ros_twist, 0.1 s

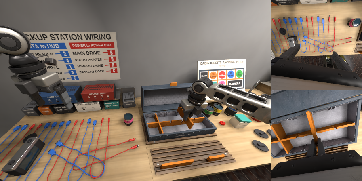R 497 -220 94, 0 0 -100, 26 -96 0, 7. L 330 351 273, 0 0 -100, 0 -100 0, 110. Base. Head 9 34. Camera 127 13 506, 82 12 -57, 15 -99 0

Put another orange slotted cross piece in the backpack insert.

right_twist: {linear: {x: 0.000, y: 0.000, z: -0.021}, angular: {x: 0.00, y: 0.00, z: 0.00}}
right_gripper: {position: 0.000}
left_twist: {linear: {x: 0.000, y: 0.000, z: 0.000}, angular: {x: 0.00, y: 0.00, z: 0.00}}
left_gripper: {position: 0.110}
cmd_vel: {linear: {x: 0.000, y: 0.000}, angular: {z: 0.00}}
head: {pan: 0.00, tilt: 0.00}
